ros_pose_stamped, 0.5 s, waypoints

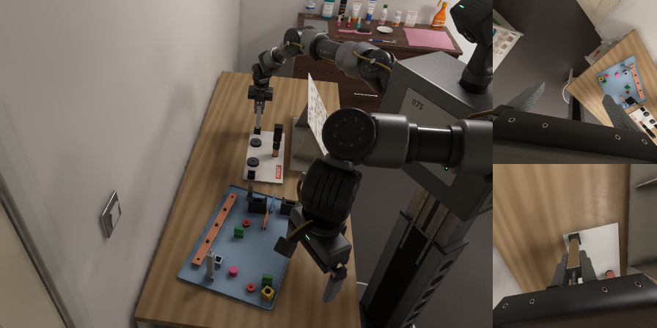R 117 -854 921, 0 -1 -100, -84 55 0, 19. L 608 176 1339, 0 0 -100, 0 -100 0, 110. Base. Camera 929 482 1952, -37 -65 -66, -89 46 5
right_pose: {position: {x: 0.1167, y: -0.8539, z: 0.9208}, orientation: {x: 0.477, y: -0.879, z: 0.002, w: 0.002}}
right_gripper: {position: 0.0194}
left_pose: {position: {x: 0.6084, y: 0.1764, z: 1.3385}, orientation: {x: -1.000, y: 0.000, z: 0.000, w: 0.000}}
left_gripper: {position: 0.1100}
base: {forward: 0.0000, left: 0.0000, turn_left: 0.000}

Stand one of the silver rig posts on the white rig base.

right_pose: {position: {x: 0.1170, y: -0.8542, z: 0.9118}, orientation: {x: 0.477, y: -0.879, z: 0.002, w: 0.002}}
right_gripper: {position: 0.0094}
left_pose: {position: {x: 0.6082, y: 0.1767, z: 1.3386}, orientation: {x: -1.000, y: 0.001, z: 0.000, w: 0.000}}
base: {forward: 0.0000, left: -0.0001, turn_left: 0.000}
